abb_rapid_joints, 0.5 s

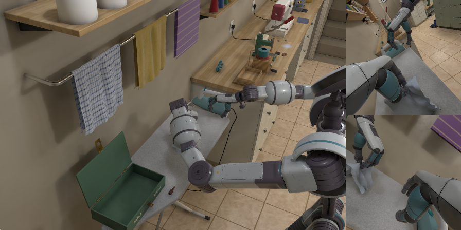R joints 25 70 -26 119 30 -49 49, 648 -394 1018, 31 1 -95, 95 3 31, 60, tips 21 18 153, 30 98 155, 5 98 154. L joints 72 9 -60 72 77 -72 -40, 723 -177 997, 1 0 -100, -1 100 0, 0, tips 22 -42 151, 28 -61 153, 7 -56 152. Torso joints 553. Base. Camera 92 1224 2210, 38 -71 -59, -88 -48 2
T_ROB_R: MoveAbsJ [25.1,69.7,-25.5,119.4,29.9,-48.6,48.9], vmax, fine, tool0;
T_ROB_R: g_MoveTo 59.7;
T_ROB_R: Set_thumb [21.1,17.8,153.5];
T_ROB_R: Set_index [29.7,97.8,154.6];
T_ROB_R: Set_middle [5.5,98.0,154.5];
T_ROB_L: MoveAbsJ [71.5,9.4,-59.7,72.0,77.1,-72.5,-39.9], vmax, fine, tool0;
T_ROB_L: g_MoveTo 0.0;
T_ROB_L: Set_thumb [22.1,-42.2,151.5];
T_ROB_L: Set_index [28.0,-61.0,152.9];
T_ROB_L: Set_middle [7.0,-55.8,151.8];
Set_torso [552.5];
Set_base [0.0,0.0,0.0];

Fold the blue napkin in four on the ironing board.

T_ROB_R: MoveAbsJ [25.2,69.6,-25.6,119.4,29.9,-48.7,48.8], vmax, fine, tool0;
T_ROB_R: g_MoveTo 59.9;
T_ROB_R: Set_thumb [21.2,17.5,153.5];
T_ROB_R: Set_index [29.7,97.9,154.6];
T_ROB_R: Set_middle [5.5,98.0,154.4];
T_ROB_L: MoveAbsJ [68.9,15.1,-58.0,83.3,59.8,-61.1,-13.5], vmax, fine, tool0;
T_ROB_L: Set_thumb [23.5,-60.3,145.3];
T_ROB_L: Set_index [28.7,-49.6,147.5];
T_ROB_L: Set_middle [7.1,-52.5,149.9];
